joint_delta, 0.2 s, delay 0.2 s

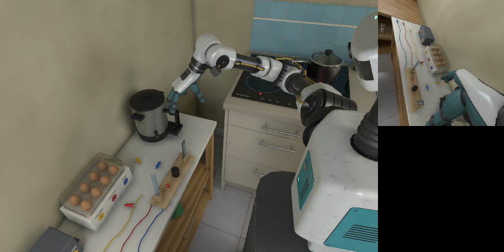R joints 20 71 125 82 -84 5, 417 -354 375, -5 -6 -100, 85 52 -7, 96, tips 15 -12 123, 23 106 124, 6 106 125, -10 40 66, -21 39 60. Torso joints 437. Base. Camera 218 337 945, 20 -70 -69, -97 -22 -6

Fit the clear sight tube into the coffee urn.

R412363522382514434500t500500500i500500500m500500500r500500500l500500500 B500500500
